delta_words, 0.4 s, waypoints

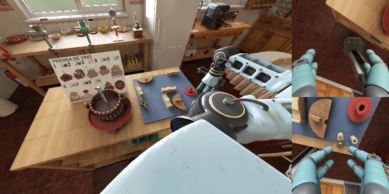R 340 432 364, 4 99 -9, 87 1 49, 34, tips 19 -25 131, 19 25 131, -19 25 131, -19 -25 131. L -413 241 -90, 0 100 0, 72 0 69, 112, tips 19 66 131, 19 -66 131, -19 -66 131, -19 66 131. Base. Head -44 52. Camera 586, 0 79 62, 100 0 0

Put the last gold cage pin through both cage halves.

R right 3 down 1 near 1 ccw 1 open 1t500501500i500500500m500500500r500500500 L left 1 away 1 B500500500
